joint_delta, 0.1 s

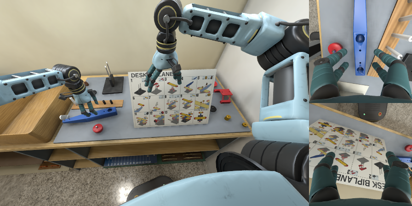R joints 117 49 -98 106 -69 97 148, 438 -184 283, 0 0 -100, 0 100 0, 112, tips 19 -66 131, 19 66 131, -19 66 131, -19 -66 131. L joints 106 22 -126 69 -64 69 33, 575 163 101, 0 0 -100, 100 -7 0, 60, tips 19 38 131, 19 -38 131, -19 -38 131, -19 38 131. Torso joints 729. Base. Head -21 50. Camera 126 -28 574, 59 -22 -77, -35 -94 0

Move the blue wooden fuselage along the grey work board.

R500500500499500500500500 L479494496490493484499501t500500500i500500500m500500500r500500500
